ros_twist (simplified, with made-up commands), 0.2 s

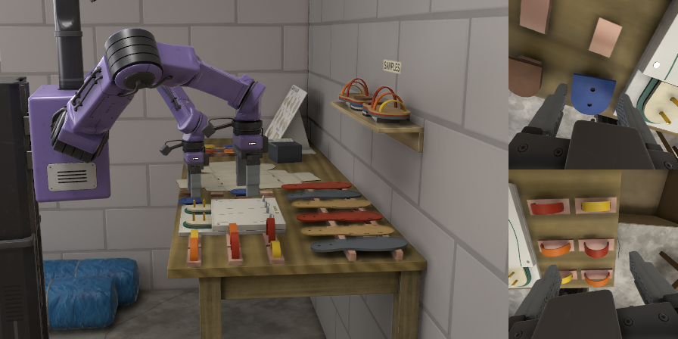R 435 -257 172, 0 0 -100, 0 -100 0, 94. L 379 228 46, 0 0 -100, 0 -100 0, 68. Base. Camera 120 -1629 520, 23 95 -21, 97 -24 0

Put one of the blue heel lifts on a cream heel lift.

right_twist: {linear: {x: 0.000, y: 0.000, z: 0.000}, angular: {x: 0.00, y: 0.00, z: 0.00}}
right_gripper: {position: 0.094}
left_twist: {linear: {x: 0.006, y: 0.005, z: -0.070}, angular: {x: 0.00, y: 0.00, z: 0.00}}
left_gripper: {position: 0.068}
cmd_vel: {linear: {x: 0.000, y: 0.000}, angular: {z: 0.00}}
